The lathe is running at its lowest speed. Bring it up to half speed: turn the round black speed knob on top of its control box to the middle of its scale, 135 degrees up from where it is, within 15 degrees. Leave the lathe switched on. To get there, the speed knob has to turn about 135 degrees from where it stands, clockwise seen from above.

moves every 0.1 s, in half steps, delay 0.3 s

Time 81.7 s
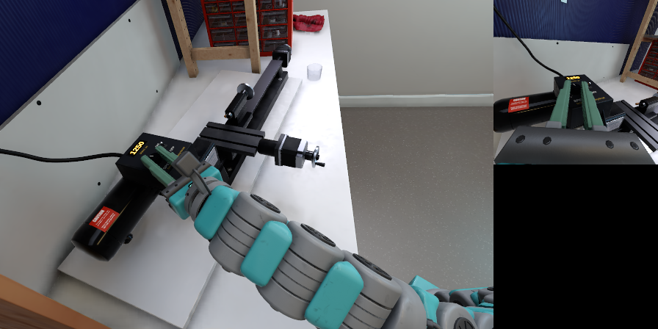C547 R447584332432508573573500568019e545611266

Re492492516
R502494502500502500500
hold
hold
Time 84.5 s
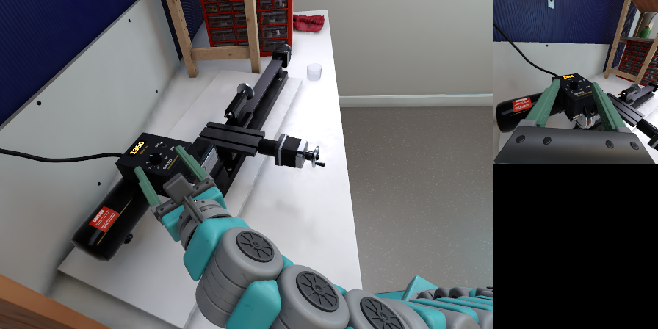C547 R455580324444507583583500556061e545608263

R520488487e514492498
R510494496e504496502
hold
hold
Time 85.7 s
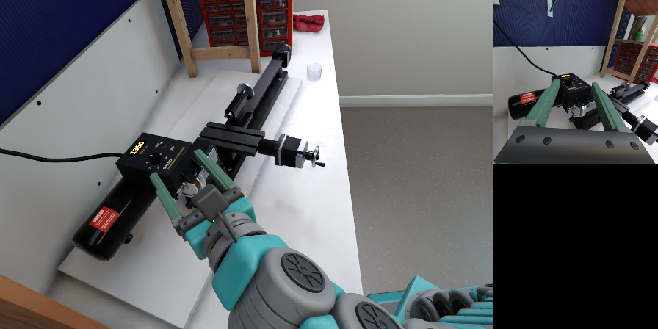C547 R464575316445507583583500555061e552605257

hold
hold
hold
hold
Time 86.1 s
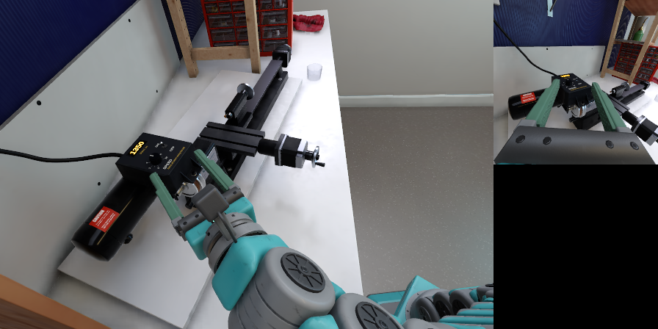C547 R464575316445507583583500555061e552605257

hold
hold
hold
hold
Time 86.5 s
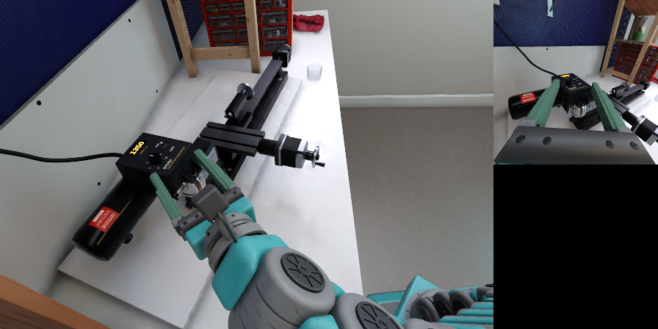C547 R464575316445507583583500555061e552605257

hold
hold
hold
hold
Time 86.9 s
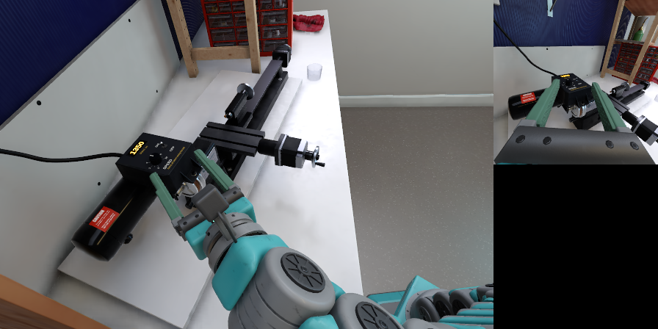C547 R464575316445507583583500555061e552605257

done
